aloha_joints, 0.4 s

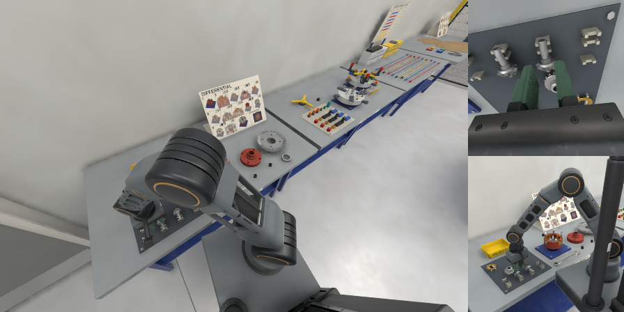R joints -55 28 114 0 38 -138, 302 340 935, 0 1 -100, -21 98 1, 25. Torso joints 541. Base. Camera 10 137 1564, 58 -25 -77, -39 -92 0
[-0.951, 0.490, 1.981, 0.006, 0.667, -2.402, 0.26, 0.541, 0.000, 0.000, 0.000]

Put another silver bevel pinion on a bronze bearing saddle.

[-0.958, 0.486, 2.002, 0.007, 0.650, -2.394, 0.21, 0.541, 0.000, 0.000, 0.000]
